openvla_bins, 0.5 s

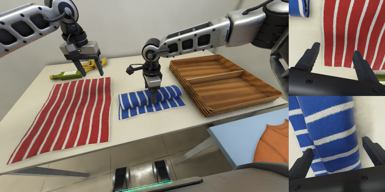R 27 -14 478, 0 66 75, -24 -73 64, 96. L -227 -102 422, -1 66 75, -100 5 -5, 65. Base. Head -9 49. Camera 391, 0 -66 -75

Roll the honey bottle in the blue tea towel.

128 131 132 128 128 128 222 128 128 128 128 128 128 150 128 128 128 128 128
